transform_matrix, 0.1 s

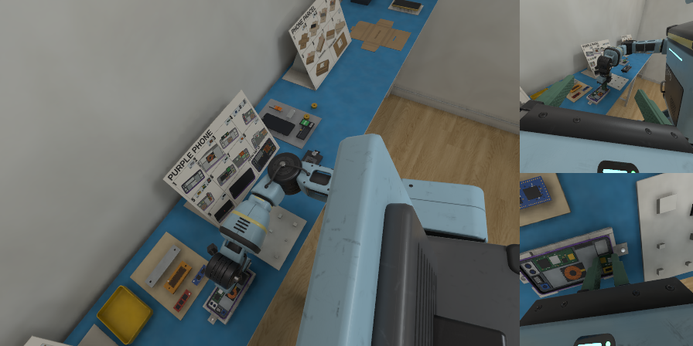R 457 -59 873, -1 -13 -99, -28 -95 12, 20. L 341 329 1188, 29 -94 -16, -95 -26 -16, 110. Base. Camera 272 21 1760, 23 -44 -87, -95 -30 -10
right matrix: 0.959 -0.284 -0.009 0.457 -0.283 -0.951 -0.126 -0.059 0.027 0.124 -0.992 0.873; gripper: 0.020
left matrix: -0.105 -0.952 0.288 0.341 -0.196 -0.264 -0.944 0.329 0.975 -0.155 -0.159 1.188; gripper: 0.110
base: 0.000 0.000 0.000

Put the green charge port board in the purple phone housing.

right gripper: 0.035
left matrix: -0.104 -0.952 0.288 0.341 -0.196 -0.264 -0.944 0.329 0.975 -0.155 -0.159 1.188
